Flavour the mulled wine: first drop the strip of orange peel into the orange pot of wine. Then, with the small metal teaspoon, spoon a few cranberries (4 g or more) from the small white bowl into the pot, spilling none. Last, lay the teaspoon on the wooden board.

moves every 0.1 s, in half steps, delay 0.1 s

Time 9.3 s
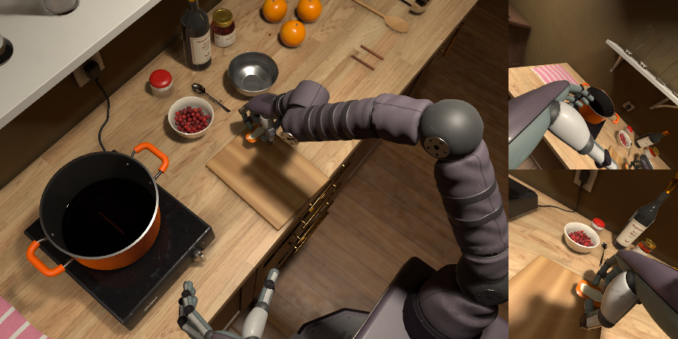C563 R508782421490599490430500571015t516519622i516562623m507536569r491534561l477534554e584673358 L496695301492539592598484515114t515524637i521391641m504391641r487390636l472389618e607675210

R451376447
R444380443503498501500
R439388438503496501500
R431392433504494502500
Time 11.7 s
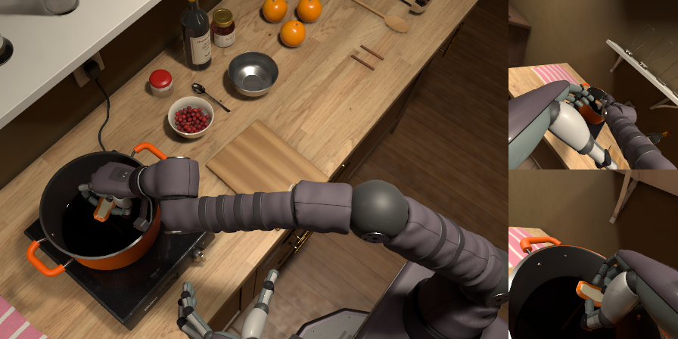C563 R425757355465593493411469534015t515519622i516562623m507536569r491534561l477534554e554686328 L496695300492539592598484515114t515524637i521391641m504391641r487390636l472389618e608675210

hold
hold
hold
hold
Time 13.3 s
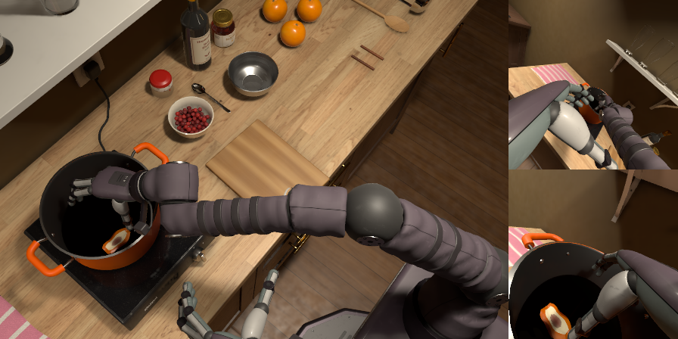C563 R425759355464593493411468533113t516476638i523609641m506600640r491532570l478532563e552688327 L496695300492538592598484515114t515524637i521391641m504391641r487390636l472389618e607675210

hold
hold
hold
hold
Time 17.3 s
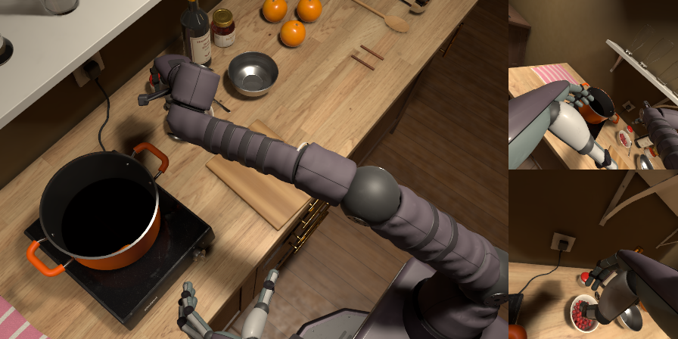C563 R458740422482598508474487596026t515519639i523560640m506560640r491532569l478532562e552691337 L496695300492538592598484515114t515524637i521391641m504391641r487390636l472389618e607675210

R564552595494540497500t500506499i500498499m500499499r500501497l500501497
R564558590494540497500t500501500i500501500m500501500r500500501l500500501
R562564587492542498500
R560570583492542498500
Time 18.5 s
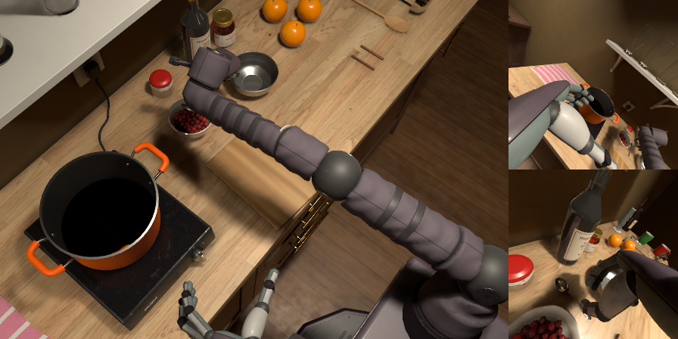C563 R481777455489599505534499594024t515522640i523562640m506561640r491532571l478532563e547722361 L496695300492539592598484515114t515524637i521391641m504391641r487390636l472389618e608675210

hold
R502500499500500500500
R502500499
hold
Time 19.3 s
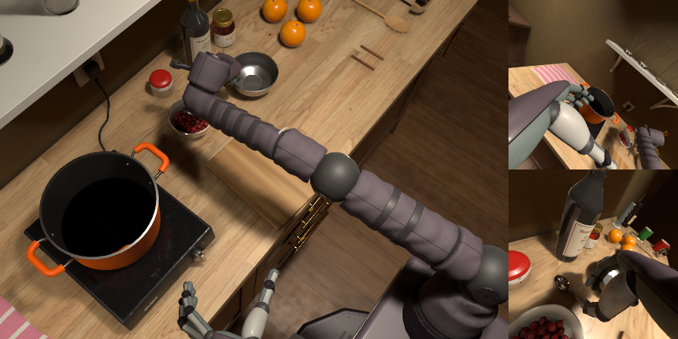C563 R481780454489599504537500593024t515522640i523562640m506561640r491532571l478532563e546725361 L496695300492539592598484515114t515524637i521391641m504391641r487390636l472389618e608675210

R510516485
R516512495501502502500
R520506507
R522500515
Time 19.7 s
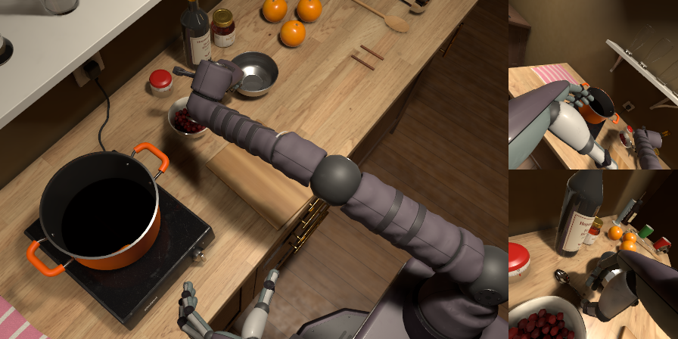C563 R483783452488599505537500593024t515522640i523562640m506561640r491532571l478532563e545720357 L496695300492538592598484515114t515524637i521391641m504391641r487390636l472389618e608675210

R524498518
R525500520
R525500520
R524498521m500501500
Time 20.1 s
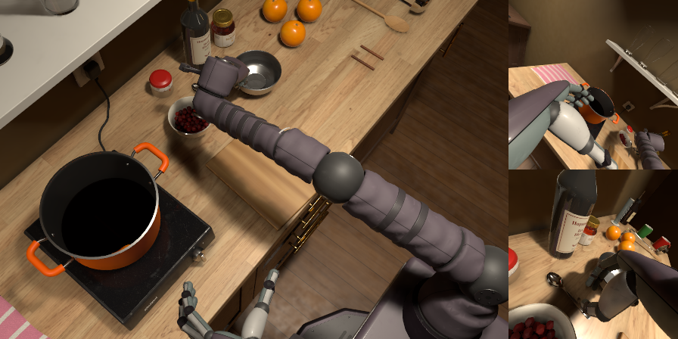C563 R486783455488599505537500593024t515522640i523562640m506561640r491532571l478532563e546718358 L496695300492538592598484515114t515524637i521391641m504391641r487390636l472389618e608675210

R519496517
hold
hold
hold
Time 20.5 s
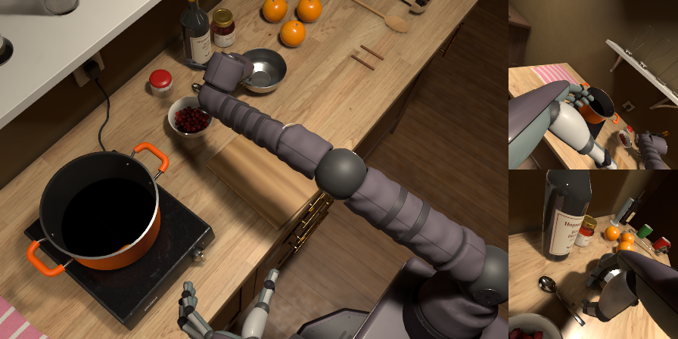C563 R489783458487599505538500593024t515522640i523562640m506562640r491532571l478532563e547717359 L496695300492539592598484515114t515524637i521391641m504391641r487390636l472389618e608675210

hold
hold
hold
R501498497
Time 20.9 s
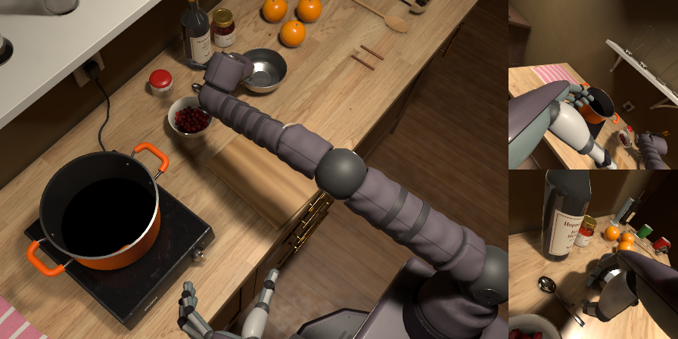C563 R489783458487599505538500593024t515522640i523562640m506562640r491532571l478532563e547717359 L496695300492539592598484515114t515524637i521391641m504391641r487390636l472389618e608675210

hold
hold
R488500495501490502500t500498500i500502500m500502500
R474502492501480502500
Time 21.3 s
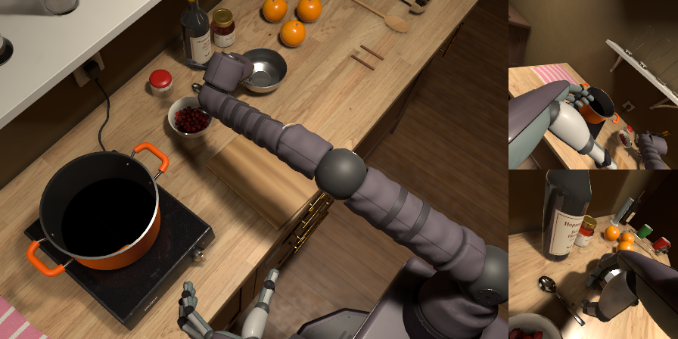C563 R489783458487599505537500593024t515522640i523562640m506562640r491532571l478532563e547717359 L496695300492539592598484515114t515524637i521391641m504391641r487390636l472389618e608675210

R464504491501472502500m500501500
R462508490501470502500
R465514492501468502500
R470522492499468503500
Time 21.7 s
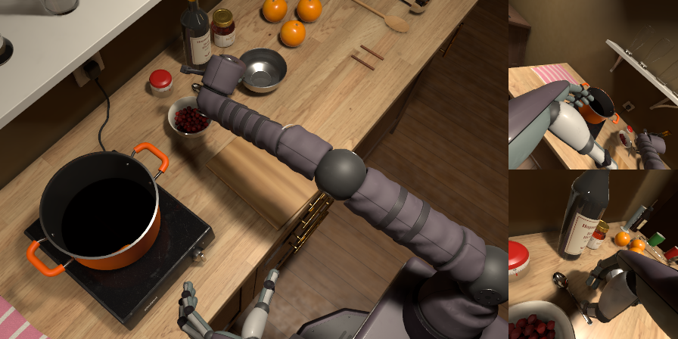C563 R483784456486599504523500597028t515521640i523563641m506563640r491532571l478532563e547717359 L496695300492538592598484515114t515524637i521391641m504391641r487390636l472389618e608675210

R479528491499472503500
R489528493499482503500
R494522494501490502500
hold
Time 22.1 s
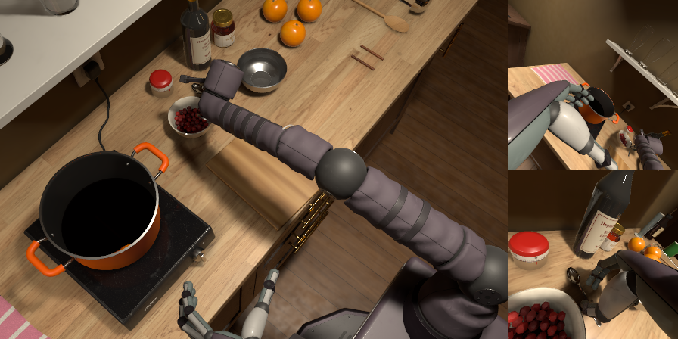C563 R479789455485599501509500600028t515521640i523563641m506563640r491532571l478532563e548717359 L496695300492539592598484515114t515524637i521391641m504391641r487390636l472389618e608675210

hold
hold
hold
R503500498
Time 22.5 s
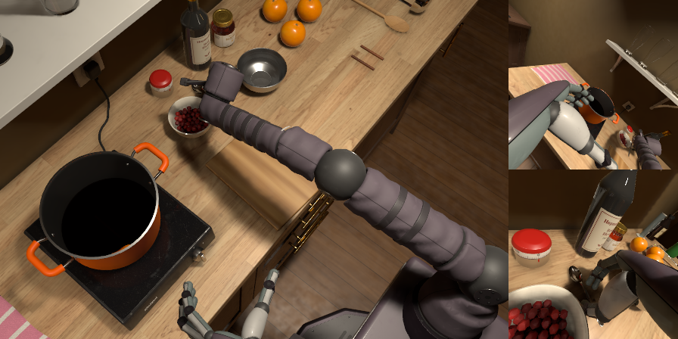C563 R479790455485599501508500600028t515521640i523563641m506563640r491532571l478532563e547717359 L496695300492538592598484515114t515524637i521391641m504391641r487390636l472389618e608675210

R503504498
R503508498
R503510498
R502512499
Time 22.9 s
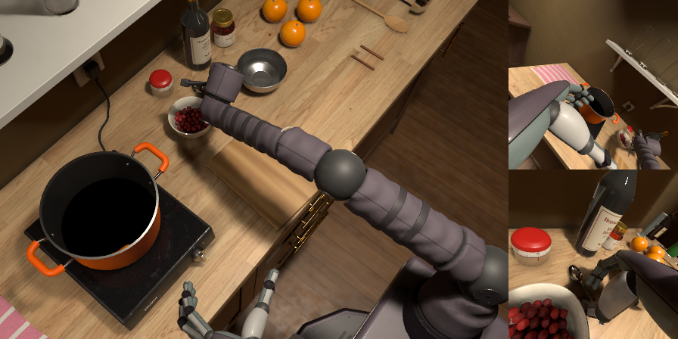C563 R479791455485599501508500600028t515521640i523563641m506563640r491532571l478532563e547717359 L496695300492539592598484515114t515524637i521391641m504391641r487390636l472389618e608675210

R502512499
R502512499
R502512499
R502512499
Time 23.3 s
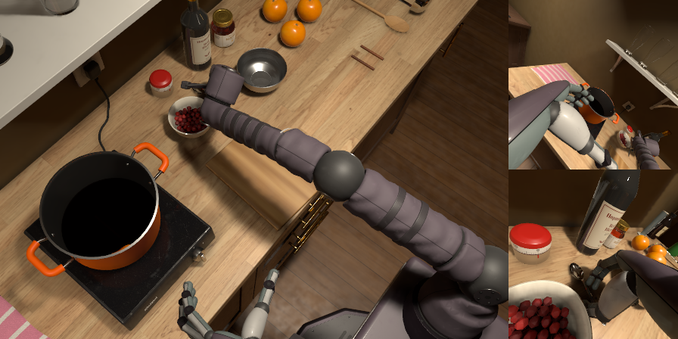C563 R479793455485599502508500600028t515520640i523563641m506563640r491532571l478532563e547718359 L496695300492538592598484515114t515524637i521391641m504391641r487390636l472389618e608675210

R502498499
Rm500501501
hold
hold
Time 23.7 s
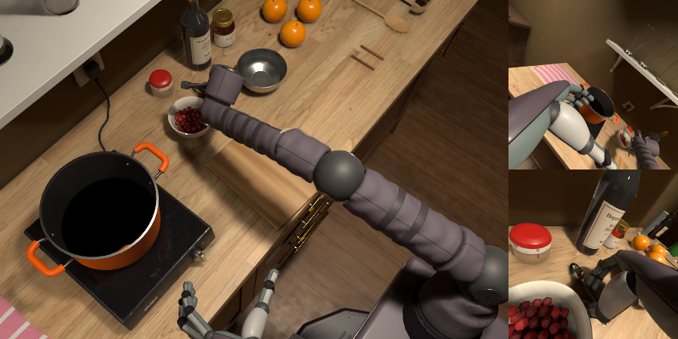C563 R479793455485599501508500600028t515520640i523563641m506563640r491532571l478532563e547718359 L496696300492539592598484515114t515524637i521391641m504391641r487390636l472389618e607675210

hold
Rm500501501
hold
R501502497m500502501
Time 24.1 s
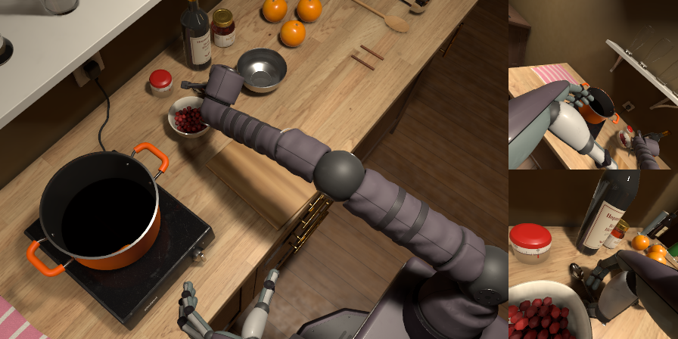C563 R479793455485599502508500600028t515520640i523563641m506563640r491532571l478532563e547718359 L496695300492538592598484515114t515524637i521391641m504391641r487390636l472389618e608675210

hold
hold
R502504499498500497500t500505500i500495500m500496501
R499506498499500494500
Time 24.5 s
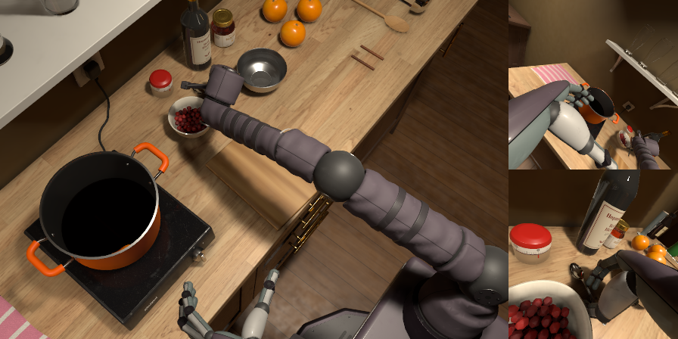C563 R479793455485599502508500600028t515520640i523563641m506563640r491532571l478532563e547718359 L496695300492538592598484515114t515524637i521391641m504391641r487390636l472389618e608675210

R499506498499500494500t500505500m500495500
R501506497t500504500i500495500m500495500
Rt500504500i500495500m500495500
Rt500504500
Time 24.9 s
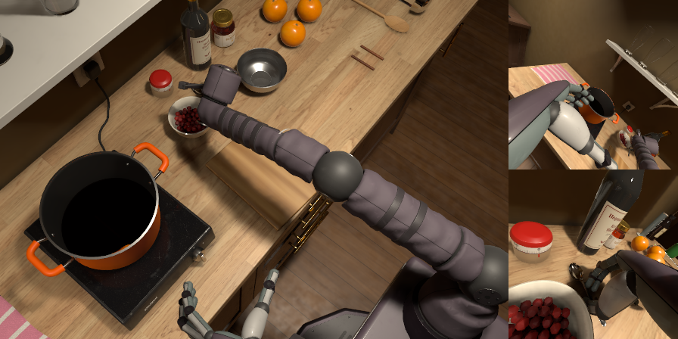C563 R479793455488599501508500600016t515526640i523557641m506557640r491532571l478532563e547720360 L496695300492538592598484515114t515524637i521391641m504391641r487390636l472389618e608675210

Rt500505500i500495500m500496501
Rt500505500i500495500m500496501
Rt500506500i500495500m500496501
Rt500506500i500494500m500495501
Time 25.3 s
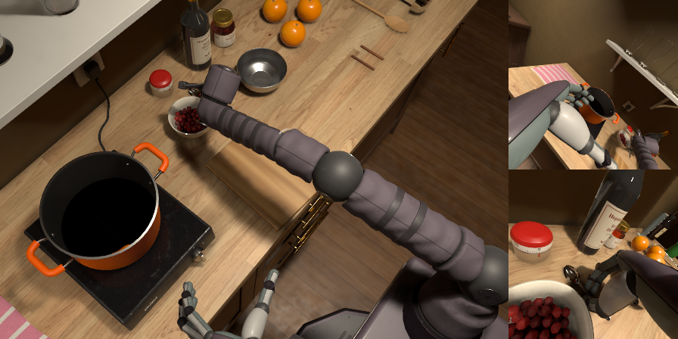C563 R479793455488599501508500600007t515530640i523551641m506552640r491532571l478532563e547721360 L496695300492538592598484515114t515524637i521391641m504391641r487390636l472389618e607675210

Rt500501499m500495500
Rt500502499i500499499m500498500
Rt501513496i499495497m500496497r500501498l500500498
Rt502526491i497490494m499492495r500500496l500500497
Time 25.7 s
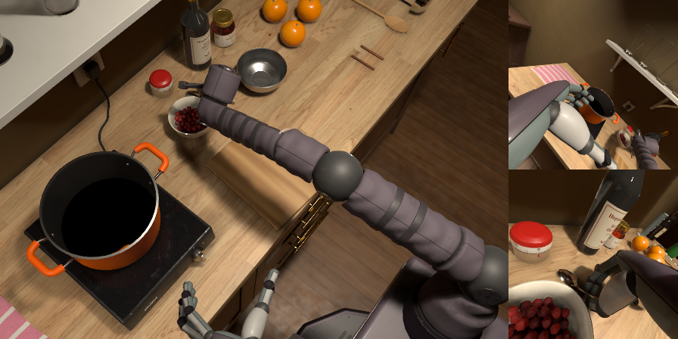C563 R479793455488599501508500600002t515531640i524548641m506548640r491532571l478532563e547721360 L496695300492539592598484515114t515524637i521391641m504391641r487390636l472389618e607675210

Rt504534485i496485492m499487492r500500496
Rt503531487r500500496l500501497
Rm499487493r500501496l500501497
Rt503522491i496489495m499490495l500501497
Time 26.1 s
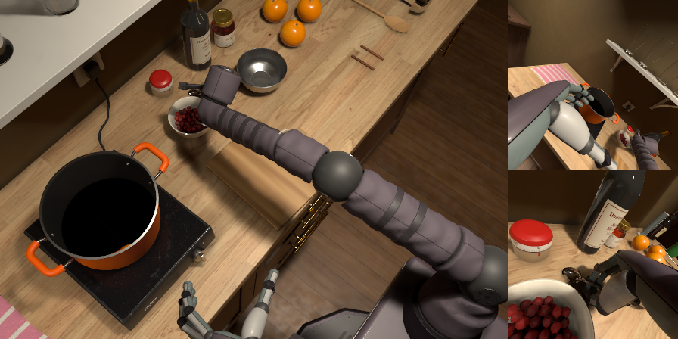C563 R479794455488599501508500600000t516541637i524545639m507545637r491532566l478532559e547721360 L496695300492539592598484515114t515524637i521391641m504391641r487390636l472389618e607675210

Rt503525489i495487494m499488494r500501497l500501497
Rr500501497l500501497
R502498499t502521490i496489494m498490495l500500499
R503496501t500506497i499499498m498500498r500499503l500499502
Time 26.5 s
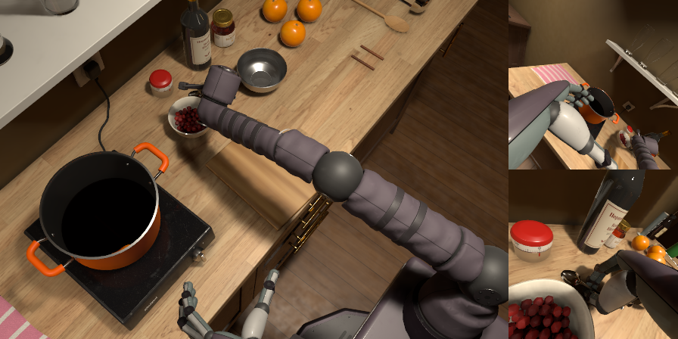C563 R479793455488599501508500600000t517541638i524546640m509544638r491534561l478534555e547721360 L496695300492538592598484515114t515524637i521391641m504391641r487390636l472389618e608675210

R503494501t498487501i500511500m498514501r500499507l500499506
Rt499480502i501515501m499515502r500499507l500499506
Ri501513501m500515503r500500506l500499505
Ri500508501m499508502
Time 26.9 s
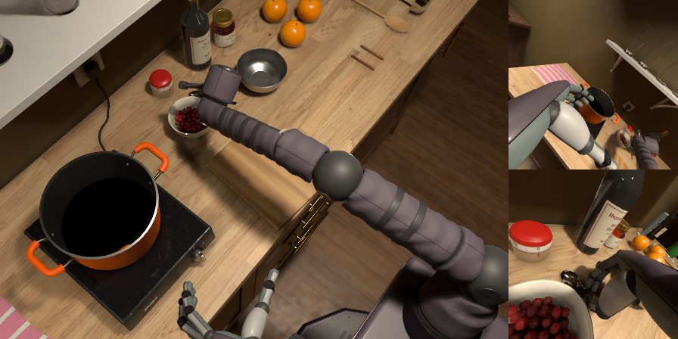C563 R479793455488599501508500600015t515527639i524558640m507557639r491533568l478532561e547720360 L496695300492539592598484515114t515524637i521391641m504391641r487390636l472389618e608675210

hold
Rm499503500
Rm500502500
hold
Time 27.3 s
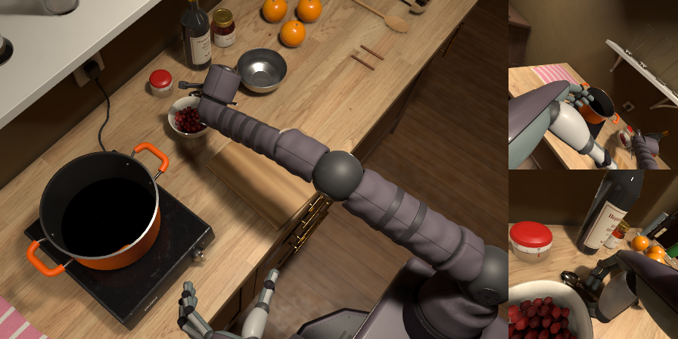C563 R479793455488599501508500600027t515521639i524563641m506563640r491533570l478532563e547720360 L496695300492538592598484515114t515524637i521391641m504391641r487390636l472389618e608675210

hold
hold
hold
hold
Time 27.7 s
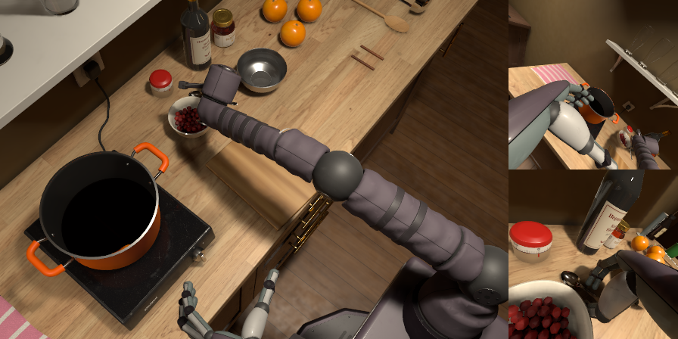C563 R479793455488599501508500600027t515521639i524563641m506563640r491533570l478532563e547720360 L496695300492538592598484515114t515524637i521391641m504391641r487390636l472389618e608675210

R507494496501504502500
R511490496502510503500
R517492493504514507500
R517496493504514507500
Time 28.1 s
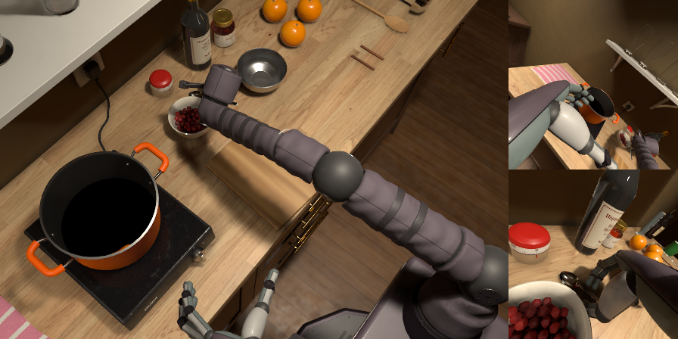C563 R480792455486599502512499599028t515521639i524563641m506564640r491533570l478532563e546718358 L496695300492539592598484515114t515524637i521391641m504391641r487390636l472389618e608675210

R513502495
R508506498
R504508500
R502508499
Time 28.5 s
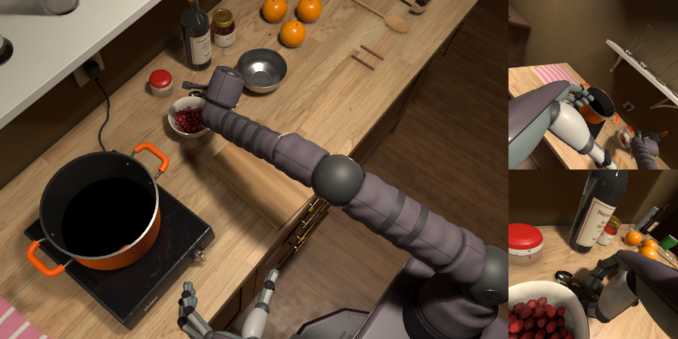C563 R482793454484599504516498599027t515521639i524563641m506563640r491533570l478532563e546717356 L496695300492538592598484515114t515524637i521391641m504391641r487390636l472389618e608675210

R502506499
Rm500500501
hold
Rt499500500
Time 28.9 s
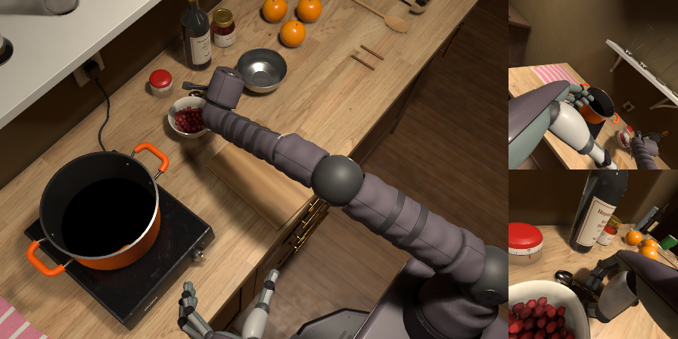C563 R482793454484599505516498599027t515521639i524563641m506563640r491533570l478532563e546717356 L496695300492538592598484515114t515524637i521391641m504391641r487390636l472389618e608675210

hold
hold
Rt500505500i500495500m500496501
hold
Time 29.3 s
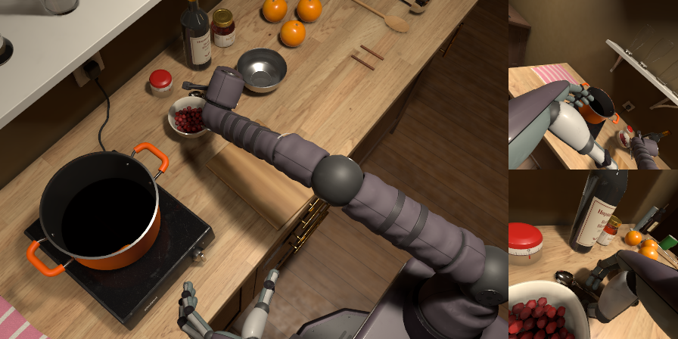C563 R482793454484599505516498599028t515520639i524563641m506563640r491533570l478532563e546717356 L496695300492538592598484515114t515524637i521391641m504391641r487390636l472389618e607675210

Ri500494500m500495500
Rt500504500i500494500m500495500
Rt500504500i500494500m500495500
R502506496i500494499
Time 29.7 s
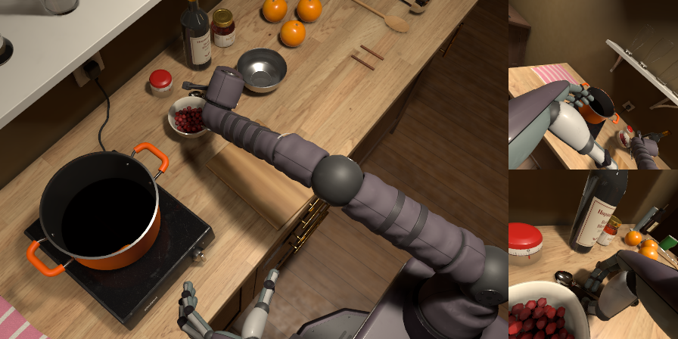C563 R482793454484599505516498599014t515526639i524554641m506556640r491533570l478532563e546717356 L496695300492538592598484515114t515524637i521391641m504391641r487390636l472389618e607675210

Rt500504500i500494499m500496500
Rt500504500i500495500m500496501
Rt500505500i500496500m500496500
Rt500505500i500496500m500496500
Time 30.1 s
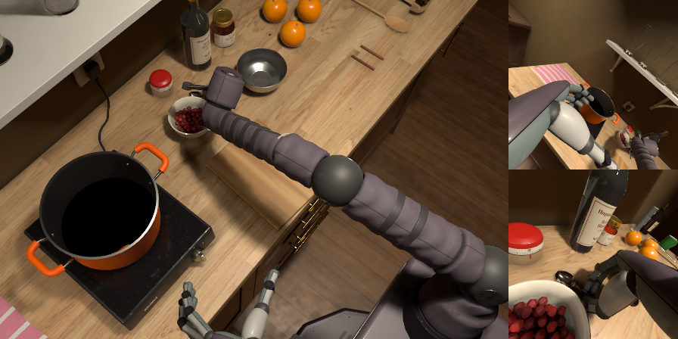C563 R481793454484599504516498599007t515528640i524549641m506552640r491533570l478532563e546717356 L496695300492538592598484515114t515524637i521391641m504391641r487390636l472389618e607675210

Rt500500499i499500500m500496501
Rm500496501
Rt500507498i499496498m500499499
Rt501521495i498490496m500495497r500500497l500501497
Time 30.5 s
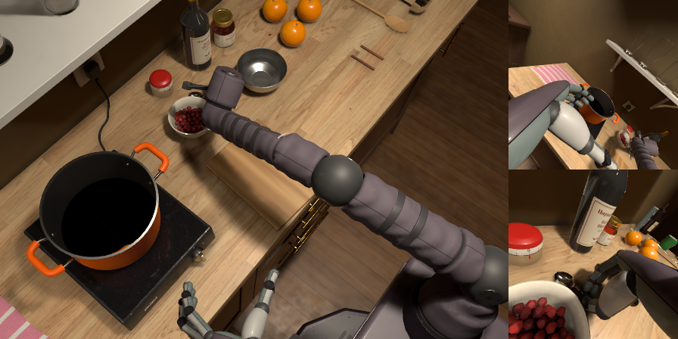C563 R482793454484599505516498599004t515528639i523548641m506547640r491533570l478532563e546717356 L496695300492539592598484515114t515524637i521391641m504391641r487390636l472389618e607675210

Rt503532489i496485493m499490494r500500496
Rt503534487i495483492m499487493l500500497
Ri495482491m499486492r500500496l500501497
Rt503531487r500501496
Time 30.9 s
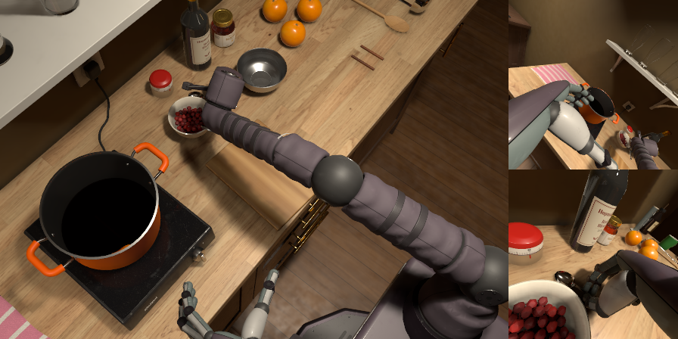C563 R482793454484599504516498599000t515532639i525547641m506548639r491533567l478532560e546717356 L496695300492538592598484515114t515524637i521391641m504391641r487390636l472389618e607675210

Rl500501497
Rt505530487i492488493r500501497l500501497
Rr500501497
Rr500501497l500501497
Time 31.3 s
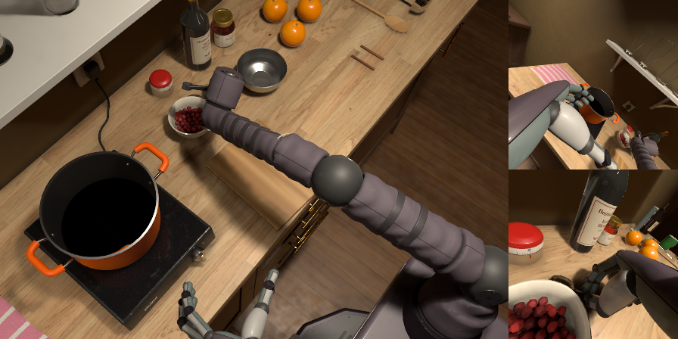C563 R481793454484599504516498599000t514534639i525544640m509547639r491534562l478534556e545717356 L496695300492538592598484515114t515524637i521391641m504391641r487390636l472389618e607675210

Rt505522492i496489495m497489494
R503498498t501503499i501501499m499499499r500499502l500499501
R503492498t500488502i502512501m501508502r500498506l500498505
Rt500485502i501513501m501513502r500499507l500498506
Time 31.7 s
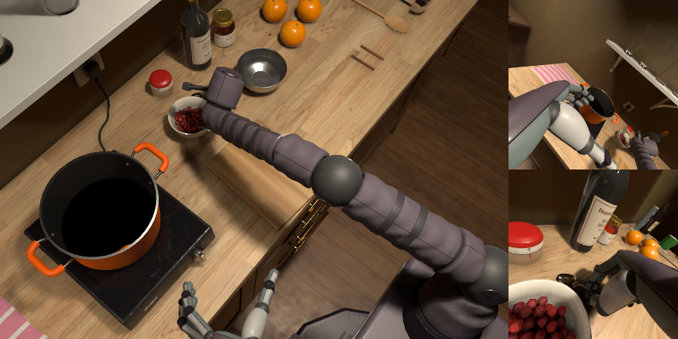C563 R482793454484599504516498599000t515539637i524544639m508546638r491534561l478534554e545717356 L496695300492538592598484515114t515524637i521391641m504391641r487390636l472389618e608675210

Rt500487502i501512501m499512502r500499507l500499506
Ri499507501l500499504
hold
Rr500500501
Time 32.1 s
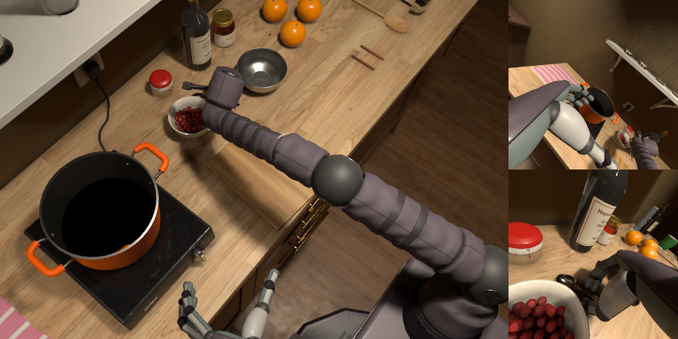C563 R482793454484599504516498599018t515525639i524558640m507559640r491532569l478532562e546717356 L496695300492538592598484515114t515524637i521391641m504391641r487390636l472389618e608675210

Rl500500501
hold
hold
R502500499503500501500
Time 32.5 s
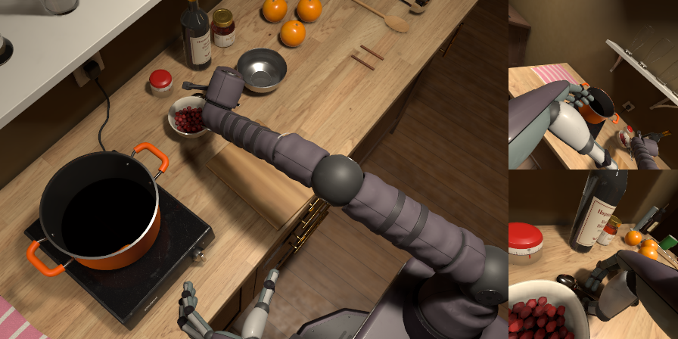C563 R482793454484599504516498599019t515525639i524559641m507559640r491532570l478532563e546717356 L496695300492538592598484515114t515524637i521391641m504391641r487390636l472389618e608675210

R502502499504500500500
hold
hold
hold
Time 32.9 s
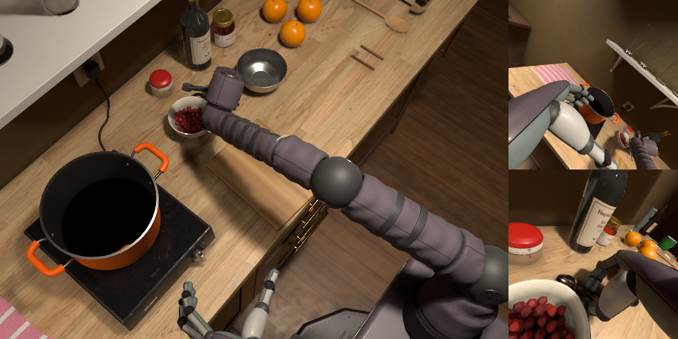C563 R482793454484599506516496599019t515525639i524559641m507559640r491532570l478532563e545717355 L496695300492538592598484515114t515524637i521391641m504391641r487390636l472389618e608675210

Rt500499500i497494500m497493500
Rt502512500
Rm497492500
Rm499493500
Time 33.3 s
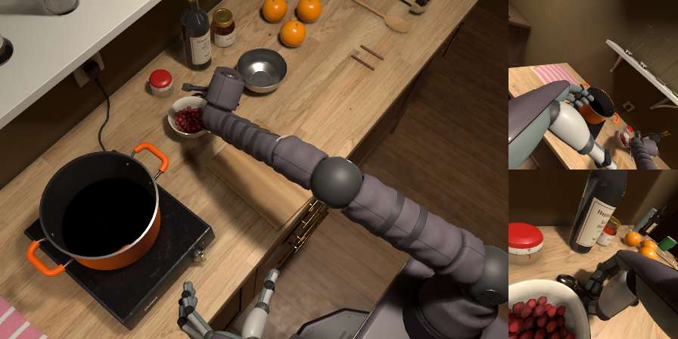C563 R482793454485599506516496599009t516529640i521553641m504553640r491532570l478532563e545717355 L496695300492538592598484515114t515524637i521391641m504391641r487390636l472389618e608675210

Rt501506500
Rm500496501
Ri501497499m501500501
Rt500505499i501496498m501503500
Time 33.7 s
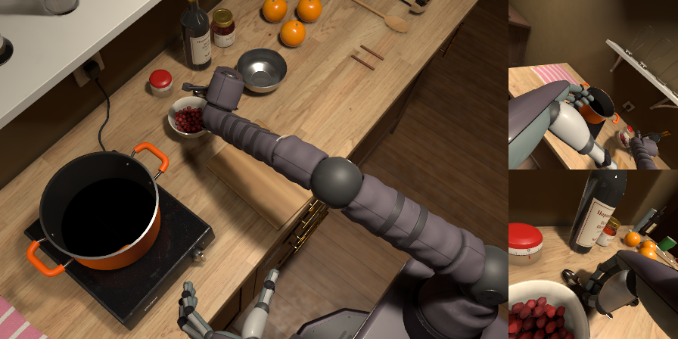C563 R482793454485599506516496599002t517534640i521554641m503549641r491532570l478532563e545717355 L496695300492538592598484515114t515524637i521391641m504391641r487390636l472389618e608675210

Ri501495498m502506499
R501502497i500494497m502507499
Rm502507499
Rt500504499i498494498m500501500
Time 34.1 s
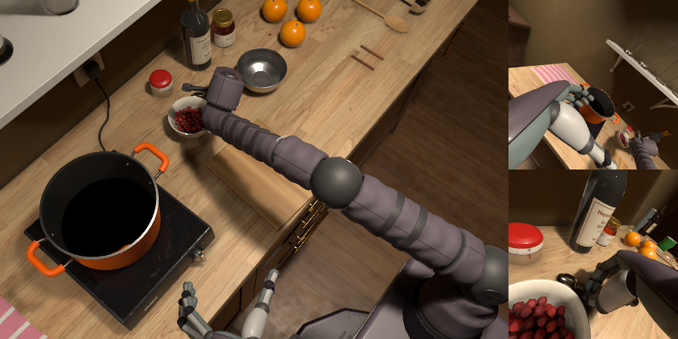C563 R482793454485599506516496599004t517535640i522552640m506556640r491532570l478532563e545717355 L496695300492539592598484515114t515524637i521391641m504391641r487390636l472389618e607675210

Ri497495499m498497501
Rm498495501
Ri497496499m499493500
Ri499497499m499492500
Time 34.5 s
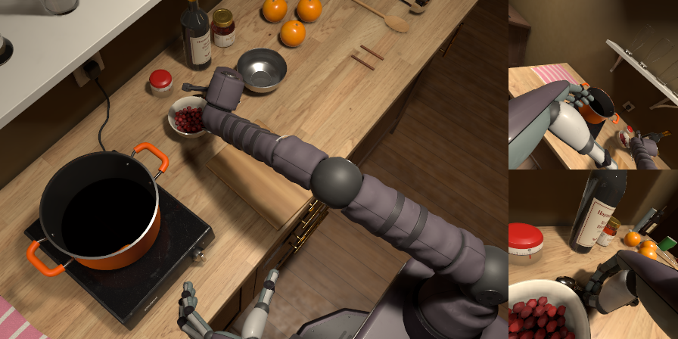C563 R482793454484599506516496599003t516535640i520551641m504555641r491532570l478532563e545717354 L496695300492538592598484515114t515524637i521391641m504391641r487390636l472389618e608675210

Ri500498499m499492500
Ri502498499m500492499
Ri503499499
Rm502497498
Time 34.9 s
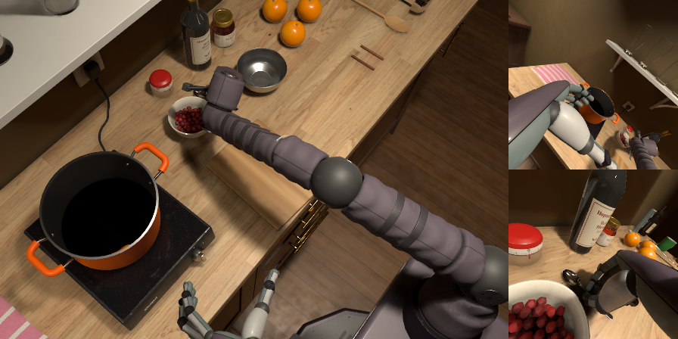C563 R482793454485599506516496599002t517534641i520553641m503548641r491532570l478532563e545717354 L496695300492538592598484515114t515524637i521391641m504391641r487390636l472389618e608675210

hold
hold
Ri499499500m499504500
Ri498498500m498506500
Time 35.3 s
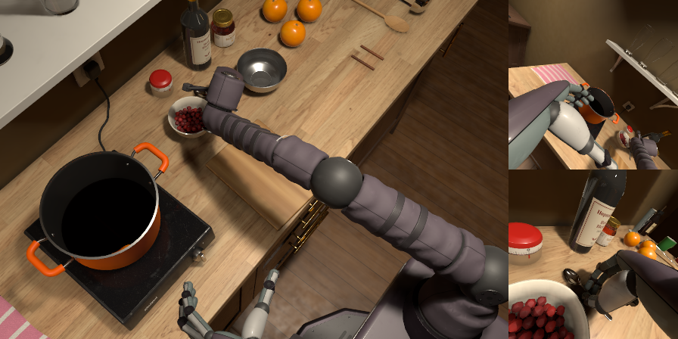C563 R482793454485599506516496599002t518534641i522553641m505548640r491532570l478532563e545717354 L496695300492538592598484515114t515524637i521391641m504391641r487390636l472389618e608675210

Ri497497500m497507500
Ri497495499m498506500
Ri498493497m499502500
Ri500492496m502498501
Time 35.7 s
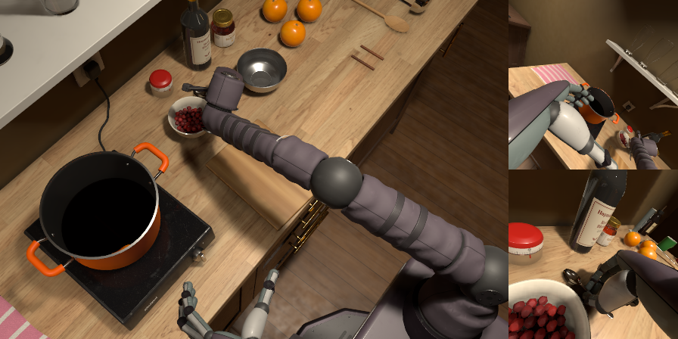C563 R482793454485599506516496599005t517535640i519554642m502556640r491532570l478532563e545717354 L496695300492538592598484515114t515524637i521391641m504391641r487390636l472389618e607675210

R502500499
R502498499
R502494499i503501501m501495500
Ri503503501m500493500
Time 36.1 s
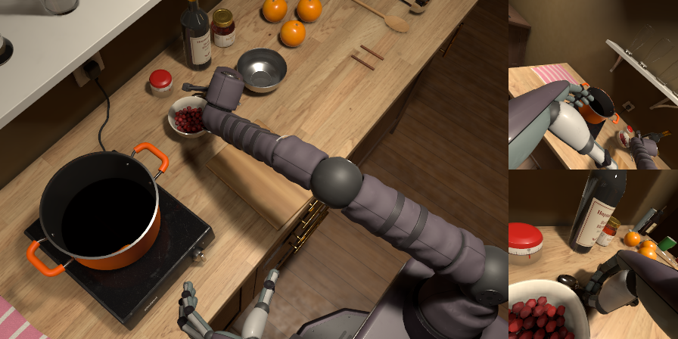C563 R482793454485599506516496599003t517534641i520551640m504553641r491532570l478532563e545717354 L496695300492538592598484515114t515524637i521391641m504391641r487390636l472389618e608675210

Ri503503501m500492499
Ri502501500m500493497
Ri500498499m500495496
Ri498495498m500499497
